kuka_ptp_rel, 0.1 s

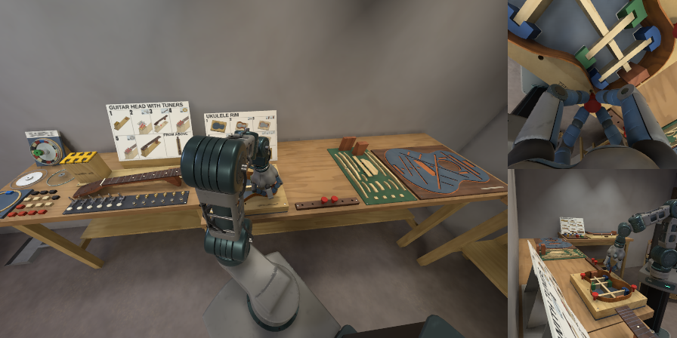R joints -12 61 -6 131 18 48 53, 350 -231 104, -10 -20 -97, -44 -87 22, 23, tips 0 -20 155, 21 0 156, 0 21 156, -21 0 156. Torso joints 576. Base. Head -37 43. Camera 6 113 693, 58 -44 -68, -61 -80 0

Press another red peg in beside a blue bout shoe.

PTP_REL {A1 0.03, A2 0.05, A3 0.20, A4 0.27, A5 -0.18, A6 -0.46, A7 0.15}
GRIP(7.9)
